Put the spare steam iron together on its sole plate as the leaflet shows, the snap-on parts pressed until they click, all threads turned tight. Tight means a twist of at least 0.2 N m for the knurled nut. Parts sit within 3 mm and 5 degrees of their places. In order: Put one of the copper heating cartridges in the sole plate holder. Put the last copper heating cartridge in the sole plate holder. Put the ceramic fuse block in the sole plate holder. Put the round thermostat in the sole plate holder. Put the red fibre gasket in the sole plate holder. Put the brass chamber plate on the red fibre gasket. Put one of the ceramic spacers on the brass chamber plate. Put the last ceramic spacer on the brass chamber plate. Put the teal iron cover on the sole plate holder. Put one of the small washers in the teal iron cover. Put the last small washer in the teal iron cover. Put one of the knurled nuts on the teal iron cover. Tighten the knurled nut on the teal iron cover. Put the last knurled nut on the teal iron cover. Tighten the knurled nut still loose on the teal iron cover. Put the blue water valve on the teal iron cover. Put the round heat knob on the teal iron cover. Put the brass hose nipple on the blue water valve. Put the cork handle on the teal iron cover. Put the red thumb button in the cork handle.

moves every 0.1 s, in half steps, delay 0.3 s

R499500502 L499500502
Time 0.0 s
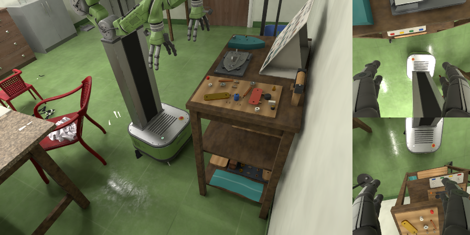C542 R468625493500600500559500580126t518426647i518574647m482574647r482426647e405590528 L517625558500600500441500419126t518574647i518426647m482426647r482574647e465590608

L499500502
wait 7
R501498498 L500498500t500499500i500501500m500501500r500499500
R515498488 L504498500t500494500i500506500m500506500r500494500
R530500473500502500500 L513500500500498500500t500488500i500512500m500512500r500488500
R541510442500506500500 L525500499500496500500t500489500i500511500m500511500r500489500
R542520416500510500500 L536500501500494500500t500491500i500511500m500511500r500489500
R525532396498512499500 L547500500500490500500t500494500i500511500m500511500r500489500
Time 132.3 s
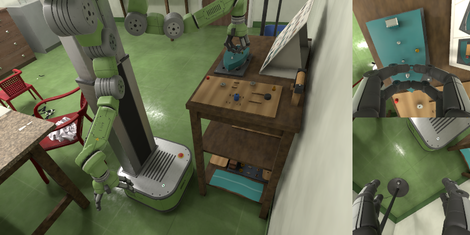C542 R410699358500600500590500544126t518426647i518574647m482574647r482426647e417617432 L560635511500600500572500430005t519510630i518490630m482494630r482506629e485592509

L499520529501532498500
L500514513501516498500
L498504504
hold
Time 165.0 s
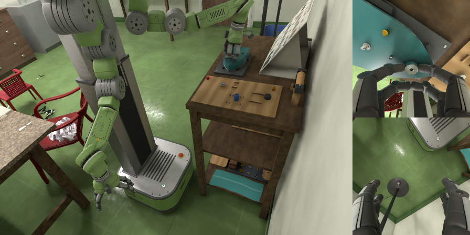C542 R411700358500600500590500543126t518426647i518574647m482574647r482426647e417618433 L550641506478598499501499400022t518519631i518481632m482491627r482508627e487587508

L502498492500438500500i500497500m500492503r500509503
L502498492498440499500t500499500i500501499
L504500493498440499500t500497500i500504500e491514504
L504500493499440502500e491506504
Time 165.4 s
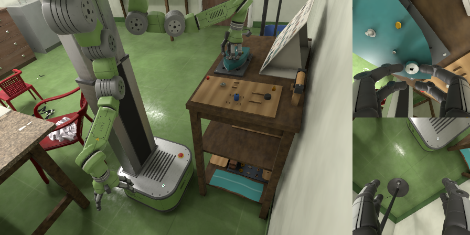C542 R410700358500600500590500543126t518426647i518574647m482574647r482426647e417618433 L550641505479598493533500406031t518523630i518476631m482483628r482517628e486590509

L503498495500448500500e492504503
L501498498500470500500
L500498500m500501500r500499500
hold
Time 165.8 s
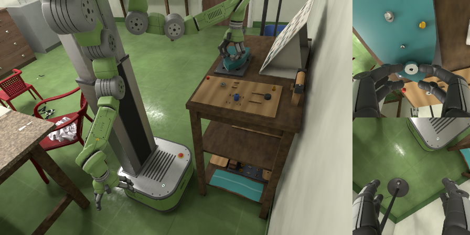C542 R410700358500600500590500543126t518426647i518574647m482574647r482426647e417618433 L551641503484597484571500429027t518521630i518478630m482478630r482522630e485593510

hold
Lt500497500i500504500m500503500r500497500
Lt500496500i500505500m500504500r500495500
Lt500496500i500505500m500504500
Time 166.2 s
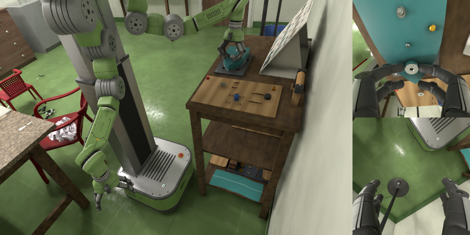C542 R410700358500600500590500543126t518426647i518574647m482574647r482426647e417619433 L551641503486597482579500439026t518521630i518479631m482479630r482521630e484594510

Lt500501500i500499500m500504501r500495501
Lm500504501r500495501
Lm500505500r500495500
Lm500505500r500495500
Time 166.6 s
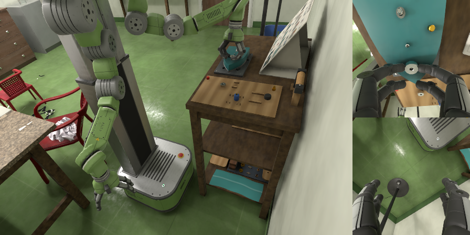C542 R410700358500600500590500543126t518426647i518574647m482574647r482426647e417619433 L552641503486597482579500439022t518519631i518481631m482483630r482517630e484594510

Lt500492497i500511495m500509495r500491495
Lt500483491i500525485m500520485r500479485
Lt500476485i500533475m500528476r500472475
Lt500477484i500533474m500524480r500476479
